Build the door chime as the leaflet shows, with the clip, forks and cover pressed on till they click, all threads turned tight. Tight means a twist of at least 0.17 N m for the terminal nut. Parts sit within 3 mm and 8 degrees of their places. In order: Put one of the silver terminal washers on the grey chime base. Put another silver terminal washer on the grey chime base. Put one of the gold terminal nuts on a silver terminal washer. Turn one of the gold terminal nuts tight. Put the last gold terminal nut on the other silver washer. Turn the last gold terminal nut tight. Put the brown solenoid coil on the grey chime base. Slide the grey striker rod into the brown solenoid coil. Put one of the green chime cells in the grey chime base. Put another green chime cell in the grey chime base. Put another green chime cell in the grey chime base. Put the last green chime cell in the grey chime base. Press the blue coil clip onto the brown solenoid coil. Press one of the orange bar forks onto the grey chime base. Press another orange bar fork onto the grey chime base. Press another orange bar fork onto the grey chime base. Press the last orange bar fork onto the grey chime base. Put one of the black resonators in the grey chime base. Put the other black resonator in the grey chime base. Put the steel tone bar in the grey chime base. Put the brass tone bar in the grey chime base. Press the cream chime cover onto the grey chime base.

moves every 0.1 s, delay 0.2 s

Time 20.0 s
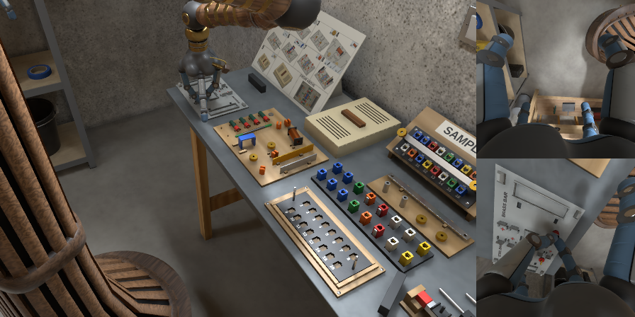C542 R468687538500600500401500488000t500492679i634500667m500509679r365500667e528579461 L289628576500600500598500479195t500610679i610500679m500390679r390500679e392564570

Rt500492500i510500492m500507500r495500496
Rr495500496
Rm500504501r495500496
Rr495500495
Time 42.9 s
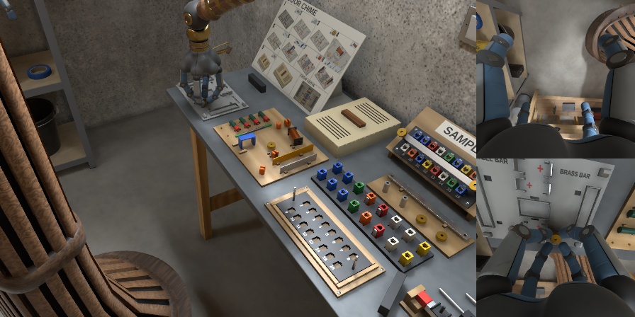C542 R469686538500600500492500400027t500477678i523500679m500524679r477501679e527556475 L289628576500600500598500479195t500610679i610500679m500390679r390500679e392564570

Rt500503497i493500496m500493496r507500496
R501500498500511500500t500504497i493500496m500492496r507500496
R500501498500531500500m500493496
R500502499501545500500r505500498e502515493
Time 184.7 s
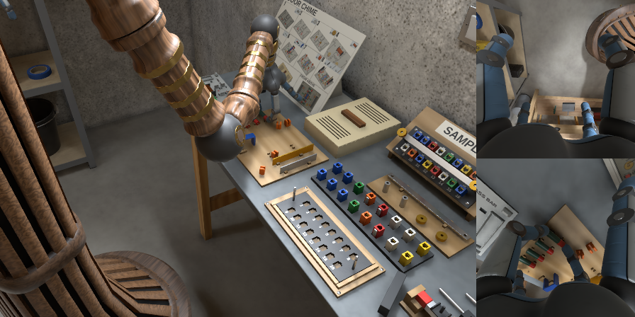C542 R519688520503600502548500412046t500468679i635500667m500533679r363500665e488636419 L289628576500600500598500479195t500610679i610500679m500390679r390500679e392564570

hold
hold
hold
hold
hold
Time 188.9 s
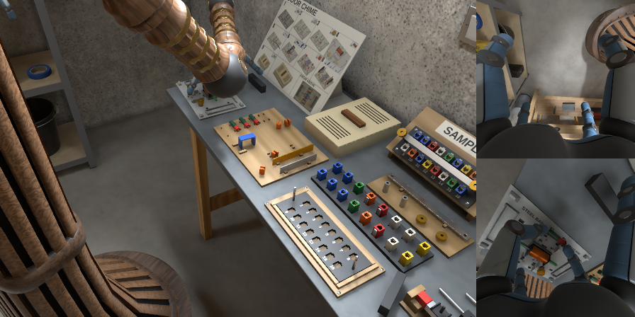C542 R487688564503600501541499409053t500465679i637500665m500537679r367500668e490620459 L289628576500600500598500479195t500610679i610500679m500390679r390500679e392564570

R500495498t500500499i505500495r495500496
R500491499i503500497
R501486497
R504479490r495500496
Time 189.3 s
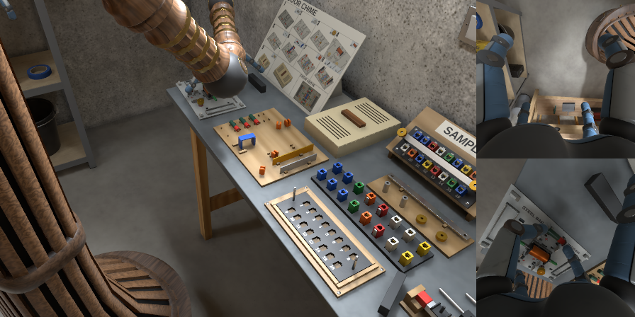C542 R487687564503600500541499409052t500465679i644500659m500536679r360500663e490620459 L289628576500600500598500479195t500610679i610500679m500390679r390500679e392564570

R510475481500499500500t500498500m500501500r496500496e510502488
R518480467e512508475
R523489455499498501500e508515464
R526496449m500501500e503517460
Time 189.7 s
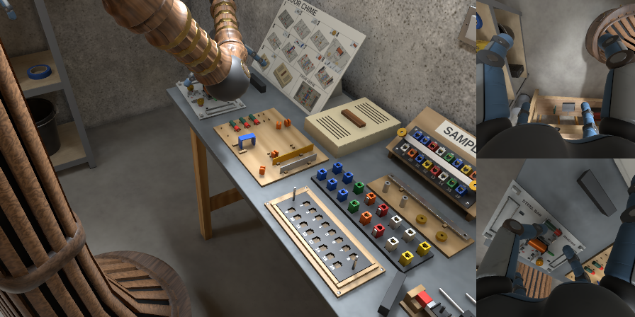C542 R489679560503600501542500409052t500464679i645500658m500536679r356500659e492621455 L289628576500600500598500479195t500610679i610500679m500390679r390500679e392564570

R526499448499498501500e500516460
R526500449499497501500e497515461
R526501449498497501500e494514464
R524504452498498501500e491513468
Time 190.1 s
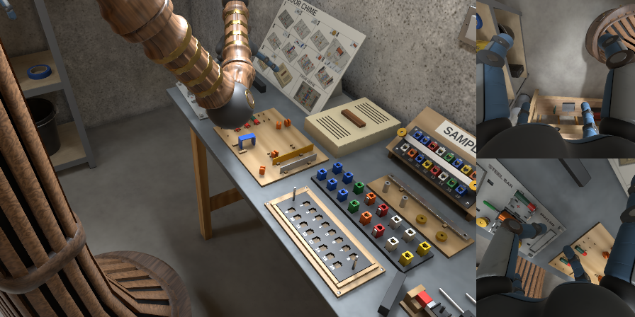C542 R501676537502600502545501411055t500463679i645500658m500537679r354500657e492631432 L289627576500600500598500479195t500610679i610500679m500390679r390500679e392564570

R522507457498499501500e490511472
R515511470498499501500
R508513484
R502509493
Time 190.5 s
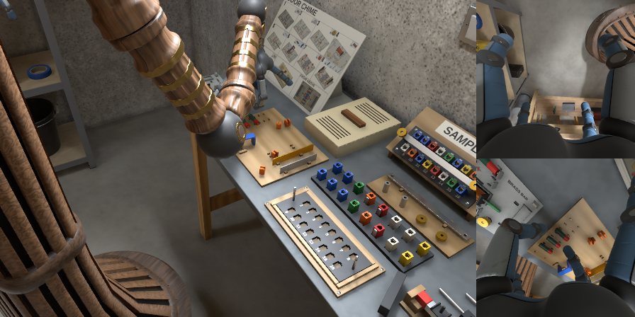C542 R509677519500600501547501412055t500463679i645500658m500537679r354500657e488636420 L289628576500600500598500479195t500610679i610500679m500390679r390500679e392565570

hold
hold
hold
R501505498
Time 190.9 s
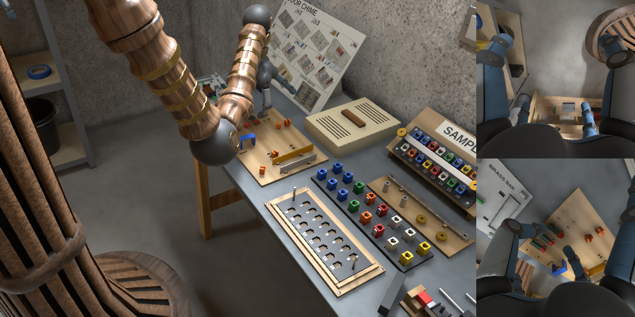C542 R511681515500600500547500412055t500463679i645500658m500537679r354500657e485637418 L289628576500600500598500479195t500610679i610500679m500390679r390500679e392565570

R501512498
R500516499
R500516499
R500513499
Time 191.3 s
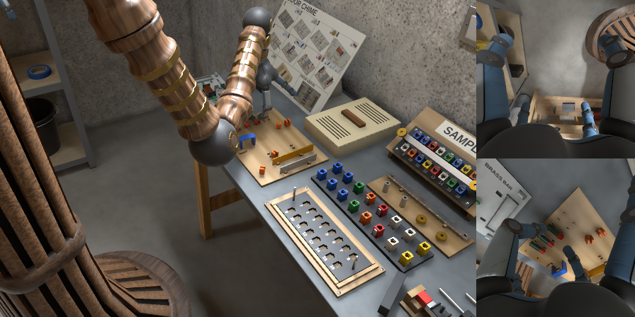C542 R511683515500600500547500412055t500463679i645500658m500537679r354500657e484638418 L289628576500600500598500479195t500610679i610500679m500390679r390500679e392565570

R500509499
R500504498
hold
hold
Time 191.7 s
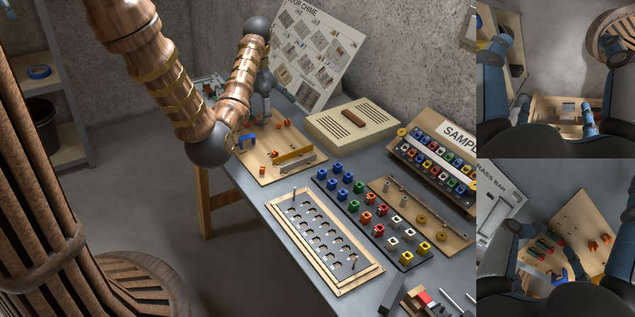C542 R511689515500600499547500412055t500463679i645500658m500537679r354500657e482639417 L289628576500600500598500479195t500610679i610500679m500390679r390500679e392565570

Rt500502500m500498500
Rt500504500m500495500
Rt500504500
R500499499500499500500t500504500m500495500
Rt500502500m500499500
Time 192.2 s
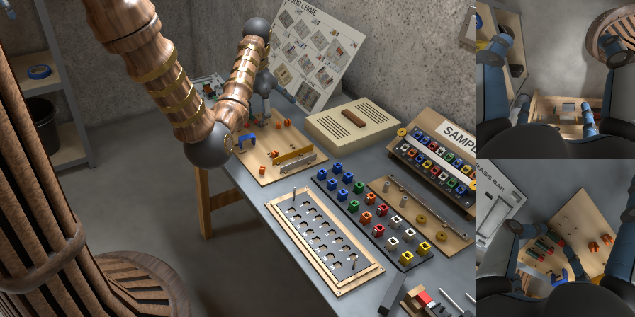C542 R512690515500600500547500412049t500465679i645500658m500534679r354500657e482639417 L289628576500600500598500479195t500610679i610500679m500390679r390500679e392565570

Rt500502499i498500502m500496498r502500502
Ri494500505m500495498r506500505
R500498498t500503499i492500506m500494498r507500506
R500494498i492500506r508500506e506497500
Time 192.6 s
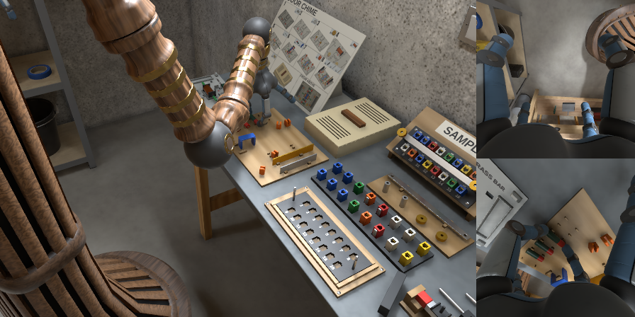C542 R511690515500600499548500412047t500467679i644500659m500533679r355500658e482639417 L289628576500600500598500479195t500610679i610500679m500390679r390500679e392565570

R500489499t500504499i494500505r508500506e508496501
R500486499i495500504e508497503
R500490499500500500500i496500503r504500503e505498502
R500496499e504498501
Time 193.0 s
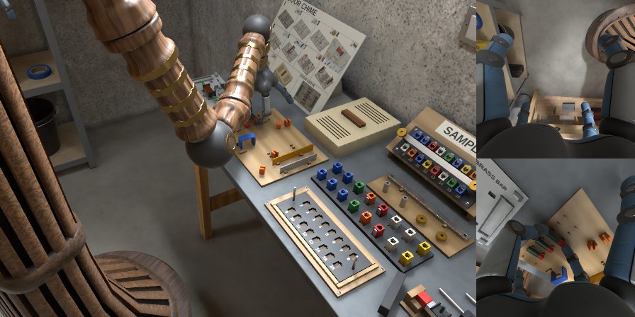C542 R512687515500600500548500412046t500467679i636500665m500532679r364500665e484638417 L289628576500600500598500479195t500610679i610500679m500390679r390500679e392564570

hold
hold
R495491502500493500500
R488483506500484500500
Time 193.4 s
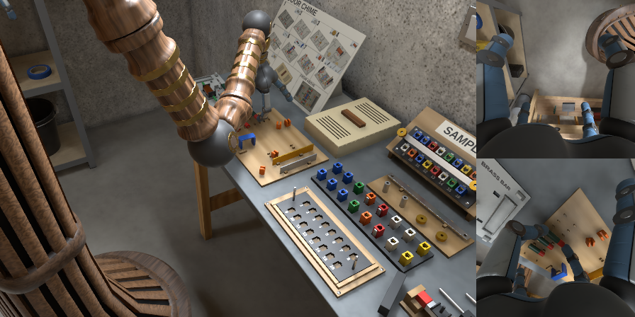C542 R512685515500600500548500412046t500467679i633500668m500532679r368500668e484638417 L289628576500600500598500479195t500610679i610500679m500390679r390500679e392564570

R478485512500471500500
R470491517500460500500e522488512
R469496519500455500500e526485513
R472498517500454501500e525484515
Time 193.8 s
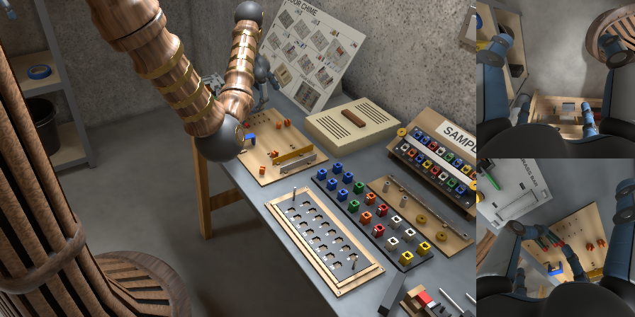C542 R504679520500600500574500433046t500467679i633500668m500532679r368500668e488636419 L289628576500600500598500479195t500610679i610500679m500390679r390500679e392564570

R473499515500454501500e523484516
R474499515501454501500e523483517
R474499515501455501500e522481519
R475499514500455501500e521480521
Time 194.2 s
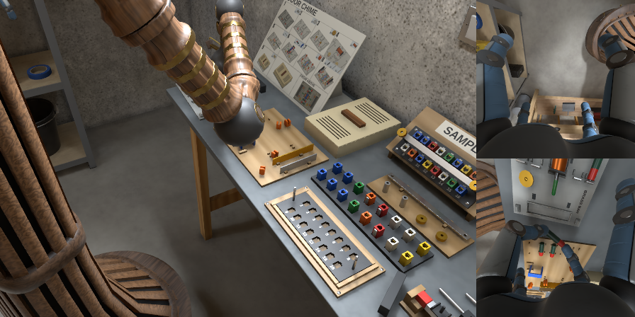C542 R492679528501600499600499498046t500467679i633500668m500532679r368500668e499629425 L289628576500600500598500479195t500610679i610500679m500390679r390500679e392565570

R476500514500454501500e519479523
R476499515501454501500e517478525
R475499515501455501500e514478527
R474499515500455501500e511478529
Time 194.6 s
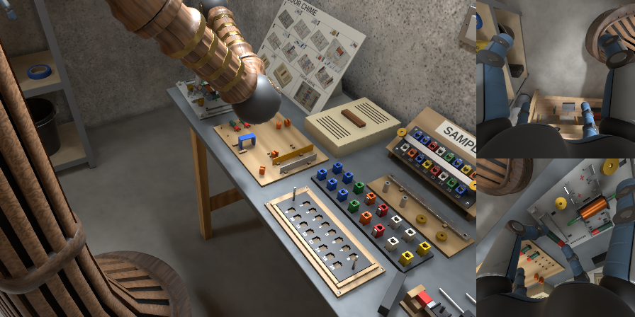C542 R481679535501600500577499563046t500467679i633500668m500532679r368500668e508621434 L289628576500600500598500479195t500610679i610500679m500390679r390500679e392565570

R473499515500455501500e507477531
R472500516500455501500e504477532
R471504518501455501500e499479534
R471508517501457501500e495482533
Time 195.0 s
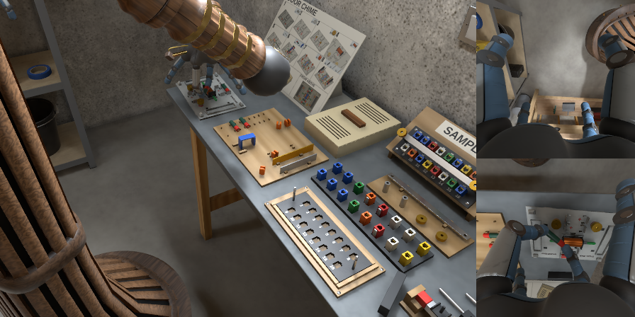C542 R469679543500600500518500598046t500467679i633500668m500532679r368500668e513611447 L289628576500600500598500479195t500610679i610500679m500390679r390500679e392564570

R480512511501468501500
R490515505501480501500
R497510500500491501500
hold
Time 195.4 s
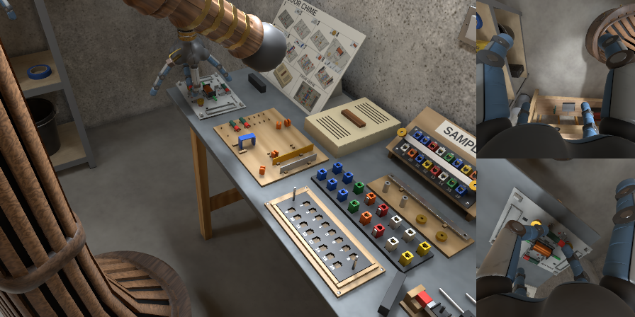C542 R458685550500600500460500592046t500467679i633500668m500533679r368500668e512603460 L289628576500600500598500479195t500610679i610500679m500390679r390500679e392565570

R501499498501500500500
hold
hold
R500501498500501500500
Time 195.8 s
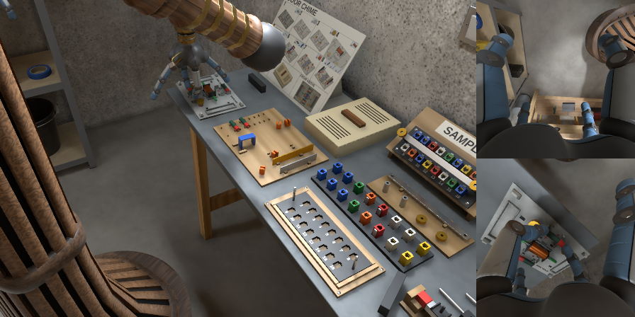C542 R458686550500600500458500591046t500467679i633500668m500532679r368500668e511603460 L289628576500600500598500479195t500610679i610500679m500390679r390500679e392565570

R501502498
R501504498500501500500
R501504498
R500503498
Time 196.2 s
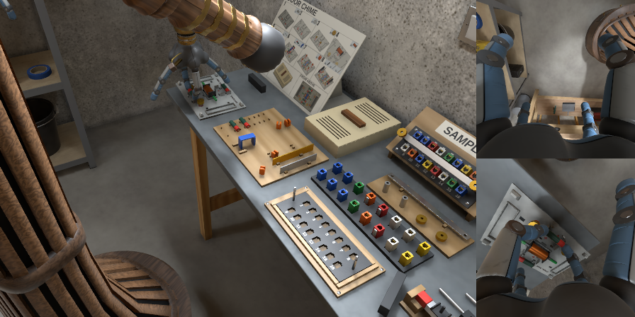C542 R458687550500600500459500591046t500467679i633500668m500532679r368500668e511604460 L289628576500600500598500479195t500610679i610500679m500390679r390500679e392565570

hold
hold
hold
hold
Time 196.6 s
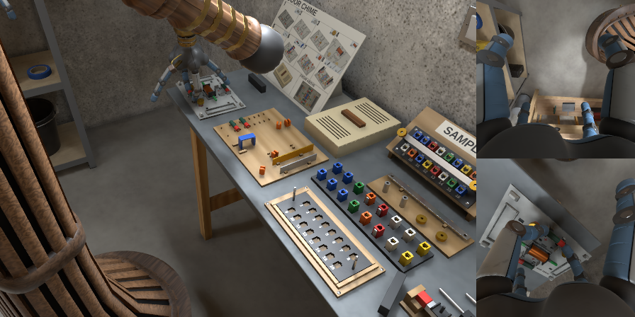C542 R458688549500600500459500591045t500468679i633500668m500533679r368500668e511604460 L289628576500600500598500479195t500610679i610500679m500390679r390500679e392565570

hold
Rt500501499m500497499
Rt500499500m500499500
Rm500501500
Rt500498500m500502500
Rt500497500m500503500
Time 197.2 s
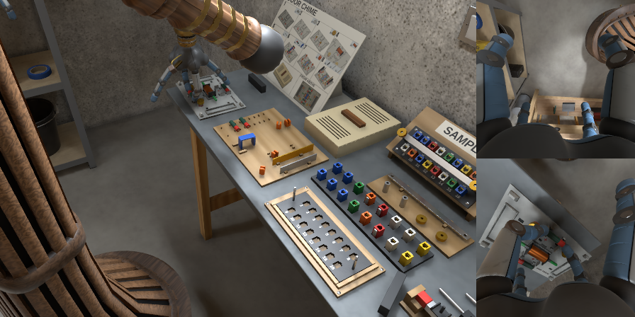C542 R458688549500600500459500591046t500468679i633500668m501533679r368500668e511604460 L289628576500600500598500479195t500610679i610500679m500390679r390500679e392565570

hold
Rt500496501m499503500
hold
R500498499t500496501
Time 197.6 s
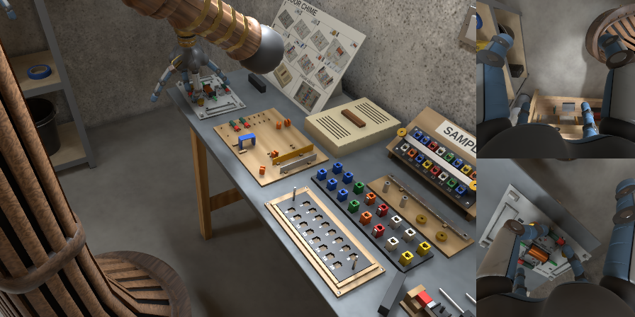C542 R458688549500600500459500591049t500467678i633500668m501535679r368500668e511604459 L289628576500600500598500479195t500610679i610500679m500390679r390500679e392565570

R500496499
R500493499t500497501m498503501
R500489498t500499501
R504483494t500501500i505500496m499500500r494500496
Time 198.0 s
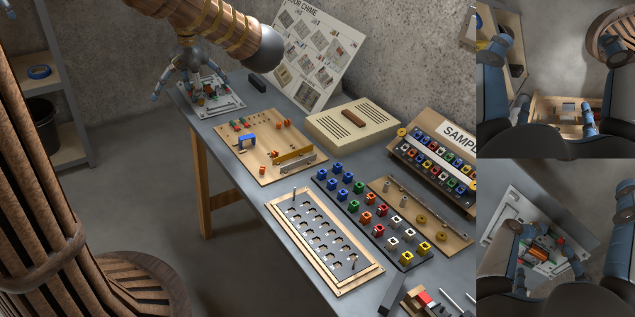C542 R458686550500600500459500591054t500463679i633500668m500537679r368500668e511604460 L289628576500600500598500479195t500610679i610500679m500390679r390500679e392565570

R511476486i509500493m501499500r491500493e515492491
R521477476500499500500t500500499i510500492m501500500r490500492e522492479
R532485465500498500500t500499500i508500494r493500494e526496466
R537493458500498500500i505500496r495500496e527498457
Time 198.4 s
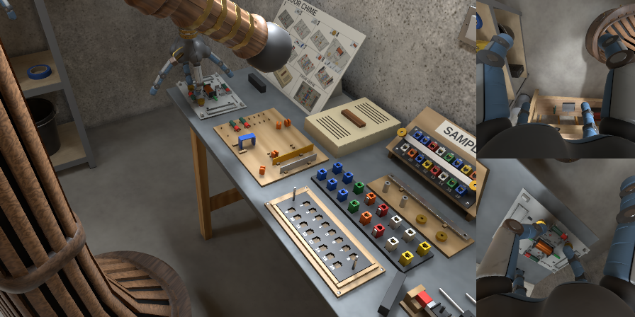C542 R463678544500600501459499591054t500464679i640500662m500537679r360500662e517601454 L289628576500600500598500479195t500610679i610500679m500390679r390500679e392564570

R539498455499498500500e525498454
R539500456499497500500i501500499e523496454
R538500456499497500500r499500499e521494454
R537502457498498500500e518493455
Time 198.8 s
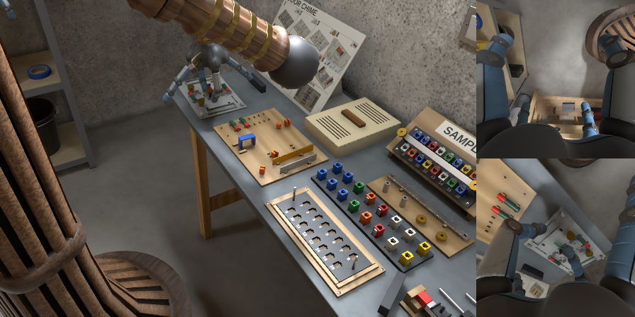C542 R477676528500600501456499590055t500463679i645500658m500537679r355500658e526601438 L290627576500600500598500479195t500610679i610500679m500390679r390500679e392564570

R535504460498498500500e514492457
R528508468e509494467
R517512481
R507511491
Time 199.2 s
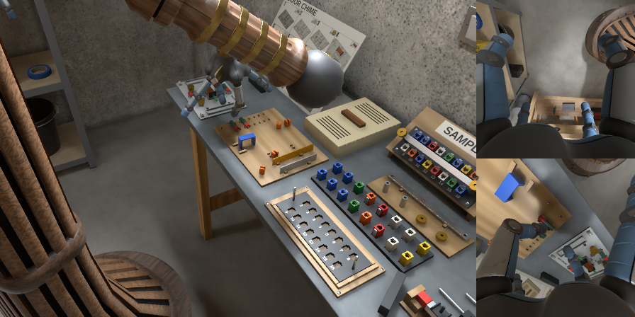C542 R493677510500600501453499588055t500463679i645500658m500537679r354500657e534598416 L289627576500600500598500479195t500610679i610500679m500390679r390500679e392564570

R502505497
hold
hold
hold
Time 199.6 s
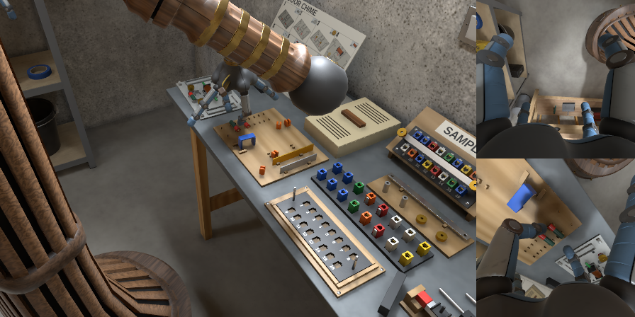C542 R496681507500600500453500588055t500463679i645500658m500537679r354500657e535598410 L290628576500600500598500479195t500610679i610500679m500390679r390500679e392564570

hold
R499505498
R499511498
R500515499
R500516499
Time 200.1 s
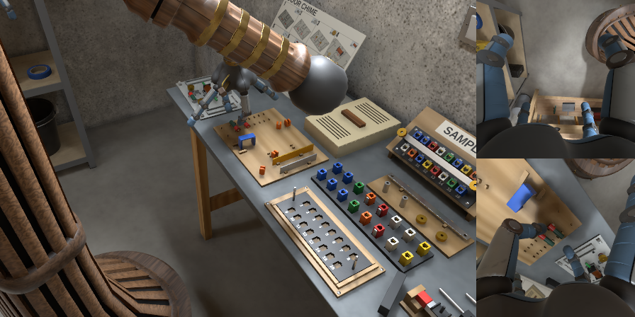C542 R496682506500600500453500588055t500463679i645500658m500537679r354500657e534598411 L290627576500600500598500479195t500610679i610500679m500390679r390500679e392564570

R500513498
R499508499501501500500
R499504499
hold
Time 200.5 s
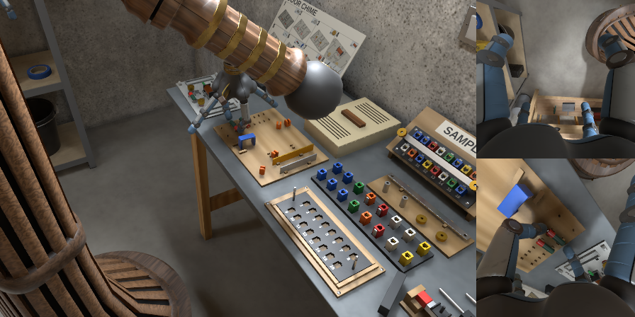C542 R496688506500600499453500588055t500463679i645500658m500537679r354500657e533601410 L290628576500600500598500479195t500610679i610500679m500390679r390500679e392564570

hold
Rt500503500m500496500
Rt500505500m500494500
Rt500505500m500494500
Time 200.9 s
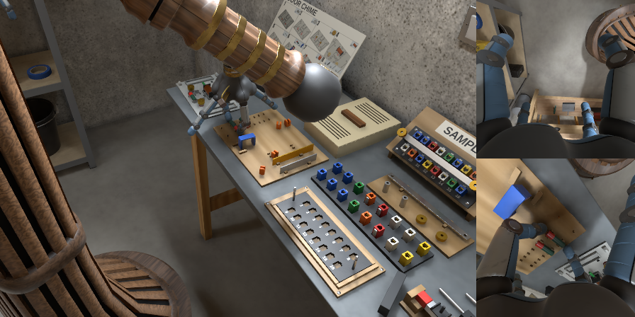C542 R495690506500600500453500589055t500463679i645500658m500537679r354500657e532602410 L289628576500600500598500479195t500610679i610500679m500390679r390500679e392564570

Rt500505500m500493499
Rt500502499m500496498r501500501
Rt500503498i495500504m500494497r506500505
R500499499i492500506r507500506
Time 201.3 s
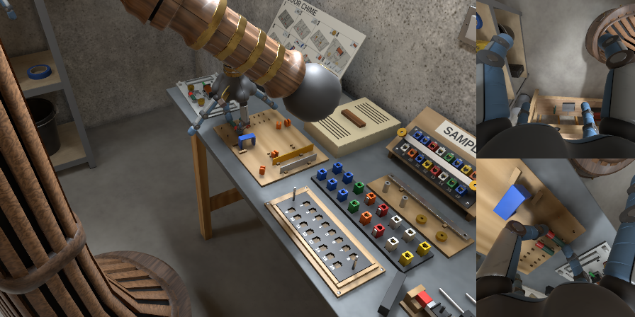C542 R495690506500600500453500588046t500467680i645500658m500533680r354500657e532602410 L289628576500600500598500479195t500610679i610500679m500390679r390500679e392564570

R500497499i492500506m500495498r508500506
R500494499i494500505m500496498r508500506
R500489499
R500485499i495500504r505500503
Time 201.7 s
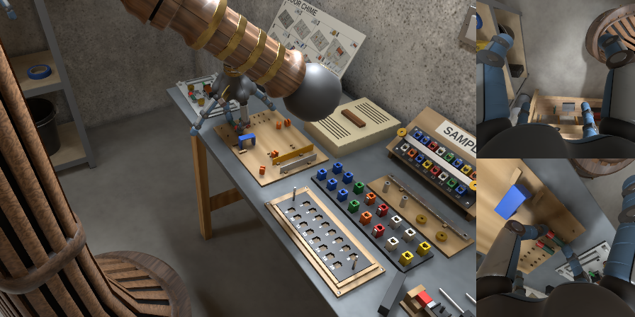C542 R496688506500600500453500588046t500467679i637500664m500532679r363500665e533601410 L290628576500600500598500479195t500610679i610500679m500390679r390500679e392564570

R499489499
hold
hold
hold
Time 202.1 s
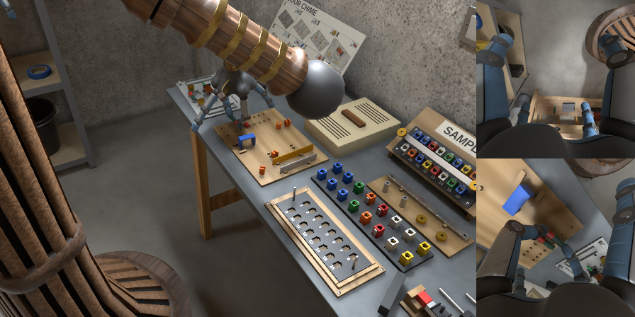C542 R496684506500600500453500589046t500467679i633500668m500532679r368500668e533600410 L289628576500600500598500479195t500610679i610500679m500390679r390500679e392564570

R496491505
R490484513
R480486527
R471492540500501500500e489503551
R466497546500502500500e483503558
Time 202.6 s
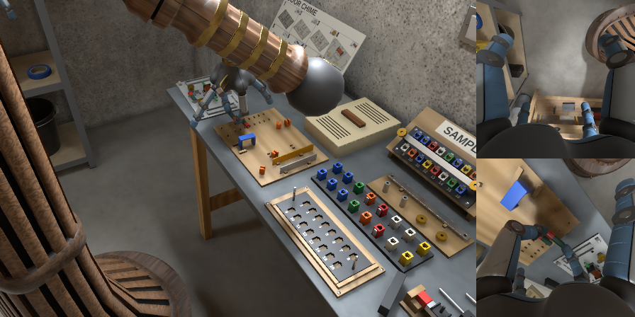C542 R493680511500600500454500589046t500467679i632500668m500532679r368500668e533600417 L290627576500600500598500479195t500610679i610500679m500390679r390500679e392564570

R465499548500502500500e479503557
R465499548e475502556
R465500547501502499500e473500554
R467504544e472499549
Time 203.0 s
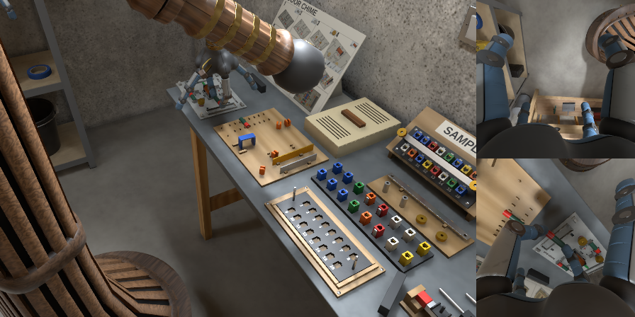C542 R480679529500600499455501590046t500467679i632500668m500532679r368500668e527601436 L290628576500600500598500479195t500610679i610500679m500390679r390500679e392564570

R471508539501501500500e472499542
R482513525e479501526
R492516510502501500500e488504510
R499511502
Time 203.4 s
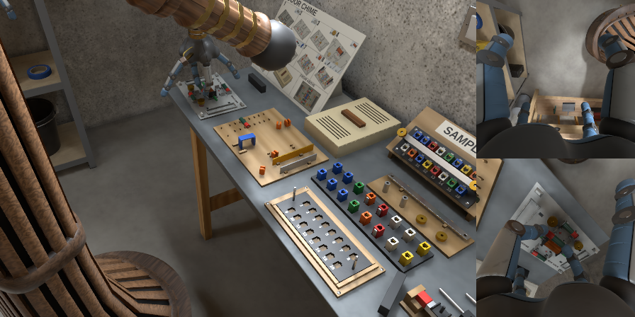C542 R466681549500600498457502590046t500467679i632500668m500532679r368500668e515600459 L289628576500600500598500479195t500610679i610500679m500390679r390500679e392565570

hold
hold
hold
R500500499
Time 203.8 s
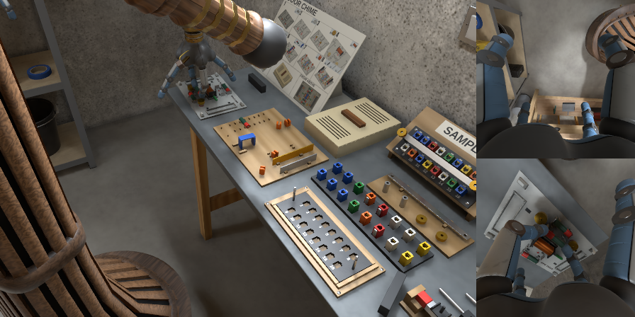C542 R464686552500600499458501591046t500467679i632500668m500532679r368500668e512602461 L289628576500600500598500479195t500610679i610500679m500390679r390500679e392564570

R500501499501501500500
R500503498
R501504498
hold
